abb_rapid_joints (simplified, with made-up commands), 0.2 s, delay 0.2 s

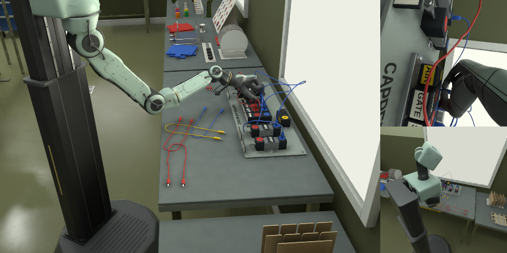R joints -60 31 73 -44 -48 -19, 583 584 64, 84 -19 -52, 28 96 10, 0, tips 19 42 129, 25 67 133, 8 54 76, -13 51 67. Torso joints 575. Base. Camera 1114 -1026 906, -43 74 -51, 87 49 -4
MoveAbsJ [-60.5,30.9,73.2,-44.1,-47.8,-19.2], v10, fine, tool0;
g_MoveTo 0.0;
Set_thumb [19.5,42.3,128.7];
Set_index [24.7,67.2,132.7];
Set_middle [8.0,53.6,75.7];
Set_ring [-13.4,51.4,67.4];
Set_torso [575.4];
Set_base [0.0,0.0,0.0];

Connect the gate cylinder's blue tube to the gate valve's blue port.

MoveAbsJ [-60.3,30.7,73.3,-44.0,-47.7,-19.2], v10, fine, tool0;
g_MoveTo 5.9;
Set_thumb [19.8,36.7,128.3];
Set_index [23.2,74.5,132.2];
Set_middle [8.0,53.1,77.6];
Set_ring [-13.4,50.9,68.8];
